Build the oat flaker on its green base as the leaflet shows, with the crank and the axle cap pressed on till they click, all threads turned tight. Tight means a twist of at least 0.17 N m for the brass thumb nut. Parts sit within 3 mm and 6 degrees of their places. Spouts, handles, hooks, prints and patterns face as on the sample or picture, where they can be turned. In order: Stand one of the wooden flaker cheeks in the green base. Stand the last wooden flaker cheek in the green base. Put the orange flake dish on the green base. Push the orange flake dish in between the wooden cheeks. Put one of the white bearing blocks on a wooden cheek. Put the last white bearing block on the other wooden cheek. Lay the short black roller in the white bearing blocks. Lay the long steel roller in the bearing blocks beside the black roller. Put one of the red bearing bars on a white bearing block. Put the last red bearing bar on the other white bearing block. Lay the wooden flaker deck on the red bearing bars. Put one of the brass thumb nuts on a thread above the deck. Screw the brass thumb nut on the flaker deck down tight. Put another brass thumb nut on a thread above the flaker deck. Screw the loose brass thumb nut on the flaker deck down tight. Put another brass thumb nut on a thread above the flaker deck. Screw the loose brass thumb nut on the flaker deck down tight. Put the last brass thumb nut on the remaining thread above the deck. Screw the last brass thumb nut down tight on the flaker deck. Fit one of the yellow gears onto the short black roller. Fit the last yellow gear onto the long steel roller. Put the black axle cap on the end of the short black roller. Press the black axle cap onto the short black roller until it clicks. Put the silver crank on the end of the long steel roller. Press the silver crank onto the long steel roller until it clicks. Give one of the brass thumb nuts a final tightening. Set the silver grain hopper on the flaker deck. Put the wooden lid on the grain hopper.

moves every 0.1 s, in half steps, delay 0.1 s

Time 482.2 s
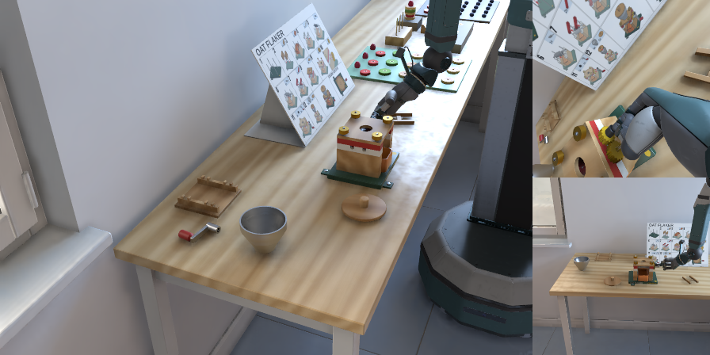C533 R562692603437523426467579552000t521544581i517547624m506544575e618571629

Ri500498499
Ri500499499
hold
R492500483i500501500
R498500495i499502500
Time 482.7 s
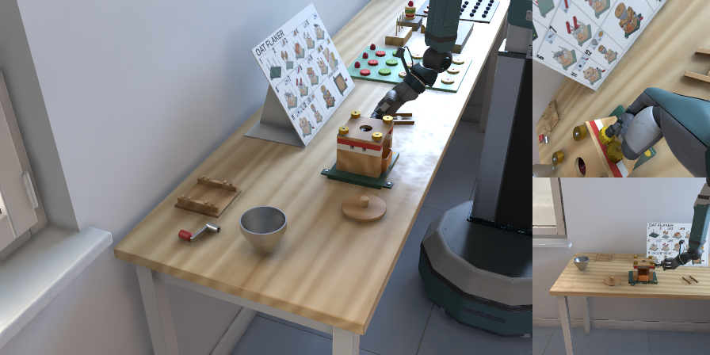C533 R562692603437523426467579552000t521544581i517548624m506544575e618571629

R505500509500502500500i500497499
R509502519500504500500i499500500
R511500524i500497500
R507500514500502500500i500499500
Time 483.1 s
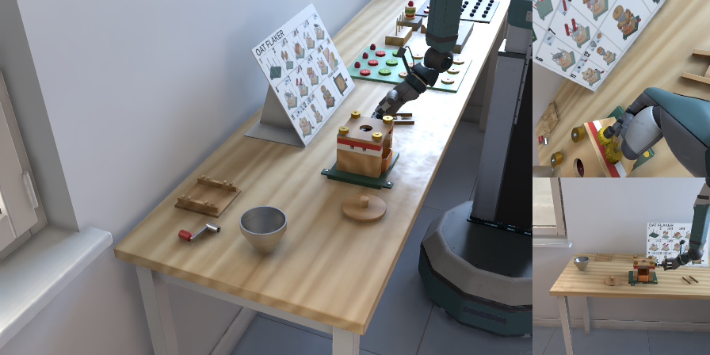C533 R563692605436523426468578553000t521544581i517548624m506544575e617571630

R502500505i500499500
R500500500i500501500
R500500500
hold
